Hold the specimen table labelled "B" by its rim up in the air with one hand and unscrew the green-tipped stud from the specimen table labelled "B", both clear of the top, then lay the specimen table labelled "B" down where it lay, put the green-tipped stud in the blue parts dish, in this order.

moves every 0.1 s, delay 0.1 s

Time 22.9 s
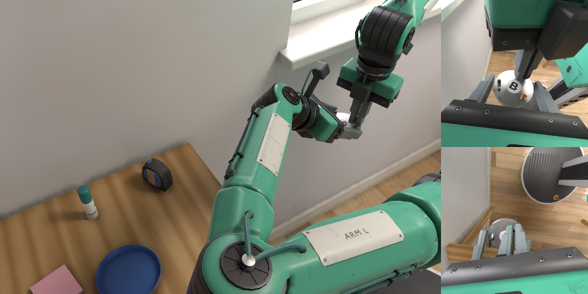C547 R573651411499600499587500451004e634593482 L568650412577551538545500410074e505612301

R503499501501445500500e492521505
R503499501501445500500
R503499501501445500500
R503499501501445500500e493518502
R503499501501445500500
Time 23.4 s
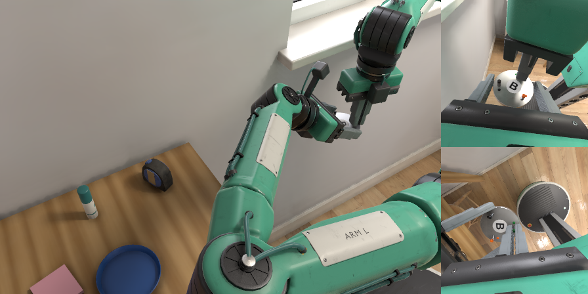C547 R573651411500600499589501545004e630603484 L568650412577551538545500410074e505612301

R503499501501445500500
R503499501501453500500e495514501
R502499501501467500500
R502498500501482500500
hold
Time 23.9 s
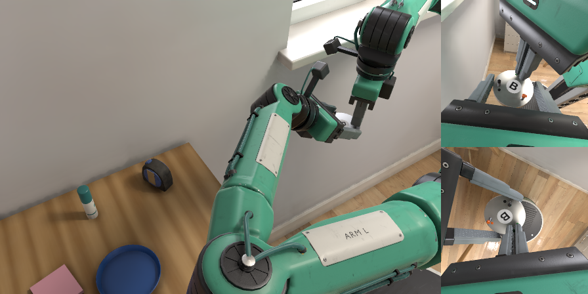C547 R574651411500600500539500592004e628609485 L568650412577551538544500410074e505612300

R502498500500498500500
hold
R502499501500500500512
hold
R502499500
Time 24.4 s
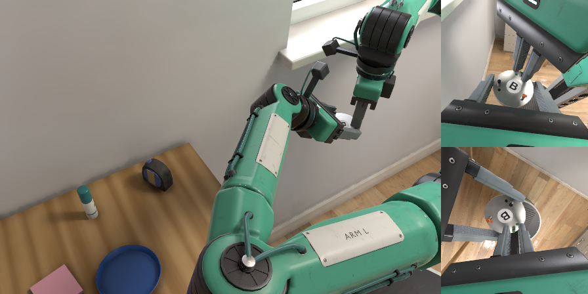C547 R574651411500600499538500592016e628609485 L568651411577551538544500410074e505612300

R502499499501510500500
R502499499501526500500
R501499499500540500500e504488499
R501499500500548501500
R502499501500552500500
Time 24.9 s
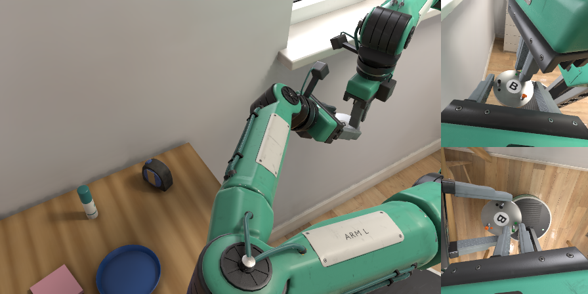C547 R574651411500600500584500554016e630605484 L568651411577551538544500410074e505612300

R502499500500552500500e506483498
R501499500500552500500
R501499500500552500500e506481496
R501499500499553500500
R502499499500552500500
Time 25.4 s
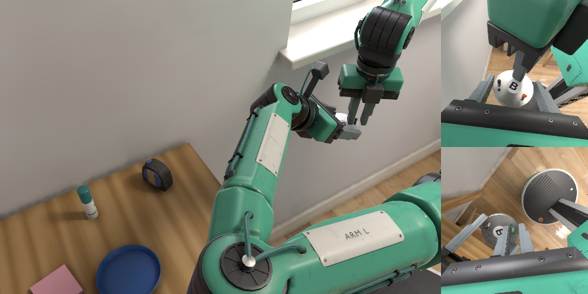C547 R573651411500600500596500472016e633595483 L568651411577551538544500410074e505612300

R502499499500552500500e506480493
R501499499500552500500
R501499500500552500500e508479492
R502500500500552500500
R502499500500553501500e508478489
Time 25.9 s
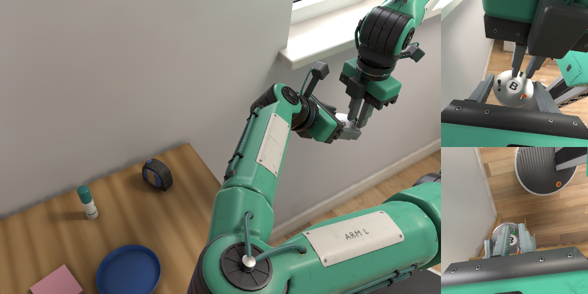C547 R574651411500600500533500406016e637584478 L568651411577551538544500410074e505612300

R502499500500552501500
R501499500499552500500e508477487
R501499500499552500500
R501499500500553500500
R502499499500552500500e507478482
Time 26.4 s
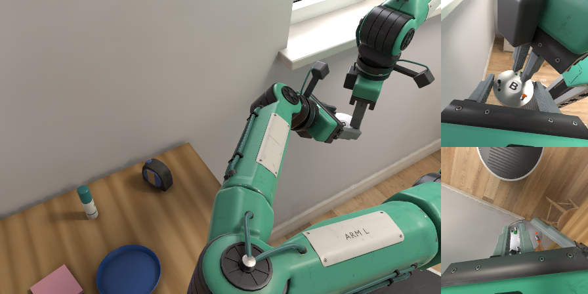C547 R574651412500600500443500418016e641572471 L568651411577551538544500410074e505612300

R501499499500552501500
R501499500500552501500e507477478
R502499500500552500500
R502499500499551500500e507479474
R501499500499549500500
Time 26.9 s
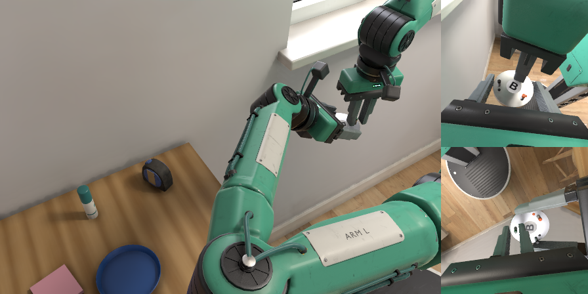C547 R574651411500600500400500498016e645560459 L568651411577551538544500410074e505612301

R501499500500543501500
R501499500500530500500
R502499500500514500500
hold
hold
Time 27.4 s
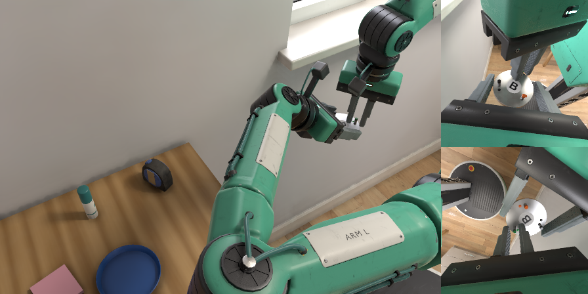C547 R573651412500600500409500542016e647555452 L568651411577551538544500410074e505612301

hold
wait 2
R502500499
hold
hold
R502499499500500500483
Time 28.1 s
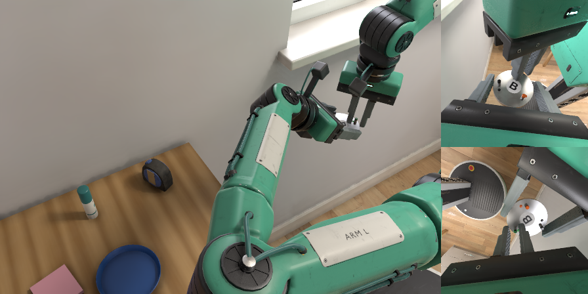C547 R574651411500600500409500542016e647555452 L568651411577551538544500410074e505612301

hold
hold
hold
hold
R502499500500490500500
R502499500500475500500e496509513
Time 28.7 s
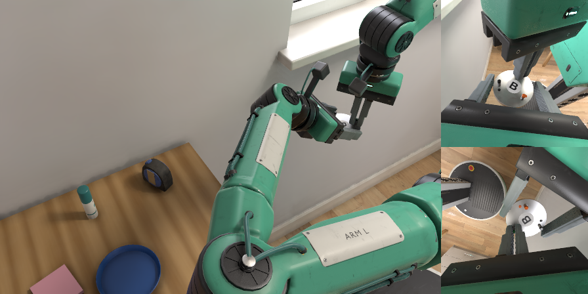C547 R573651411500600500409500541004e647556453 L568651411577551537544499410074e505612301

R502499500500461500500
R502499500500452500500
R502499500500447500500e490524528
R502499500500446500500
R503499499500445500500e490525523
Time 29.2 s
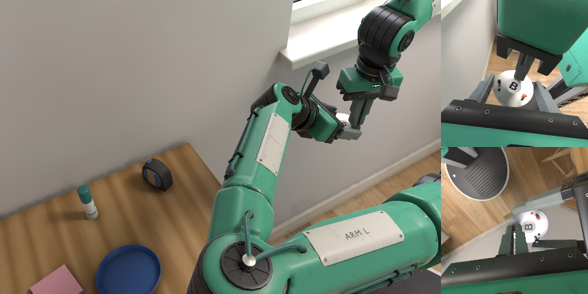C547 R573651412499600500410500456004e643566465 L568650411577551537544499410074e505612301

R503499499500444499500
R503499499501445499500e490526520
R503499500500445500500
R503499499500445500500e491525516
R504499500501445499500
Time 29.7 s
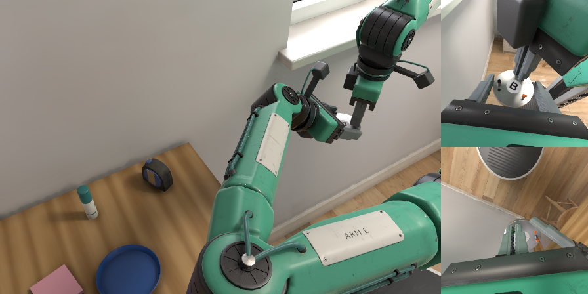C547 R573651411499600499478499402004e639579476 L568650411577551537544499410074e505612301

R504499499501445499500
R503499500501446499500e491525511
R503499500501445499500
R503499500501446499500e492521507
R503499500501446499500
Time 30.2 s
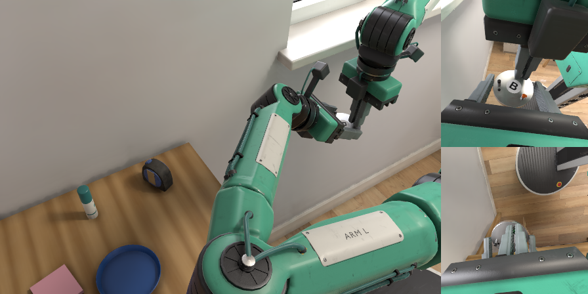C547 R573651411499600500569500428004e634591481 L568650411577551538544499410074e505612301

R503499500501445499500e493521507
R503499500500445500500
R503499500500445500500e493521505
R503499500501445500500
R503499500501445500500e494516502
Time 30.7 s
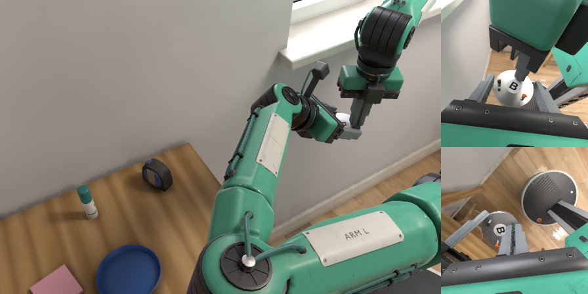C547 R573651411500600499598501518004e630602484 L568650412577551538544500410074e505612301

R503499500501445500500
R503499500501445500500
R503498500501454500500
R502498500500467500500
R502498500500482500500
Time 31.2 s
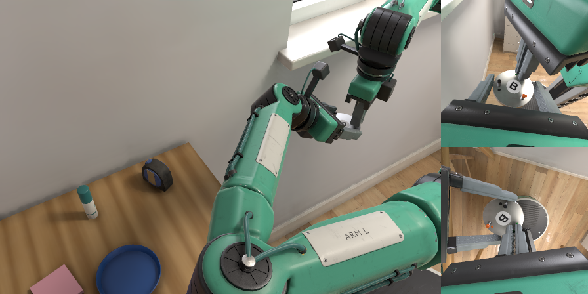C547 R573651411500600500547500588004e628610485 L568650411577551538544500410074e505612300

hold
hold
R503498500500500500512
hold
hold
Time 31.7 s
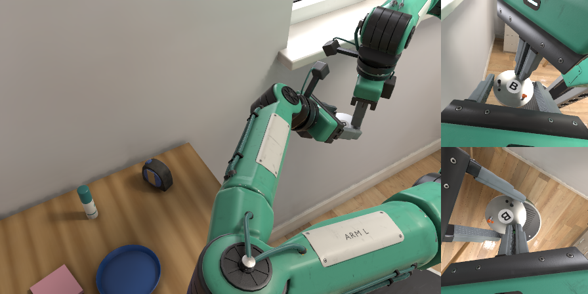C547 R574651411500600499538501592016e628610485 L568651411577551538544500410074e505612300

R501499499501510500500e501494499
R501500499500526500500
R501499500500540500500
R502499500500548500500e505485499
R502499500500551500500
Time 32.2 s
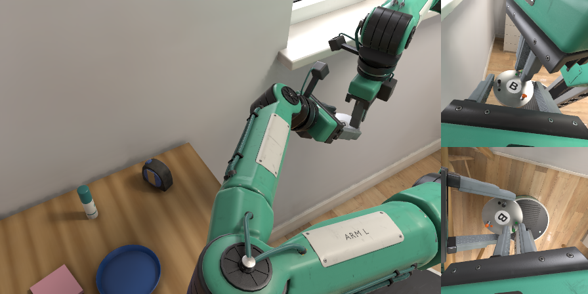C547 R574651411500600500572500569016e629605484 L568651411577551538544500410074e505612300

R502499500500553500500e506482497
R501499500500552500500
R501499500499552500500e506482496
R501499500499553500500
R502499500500553500500
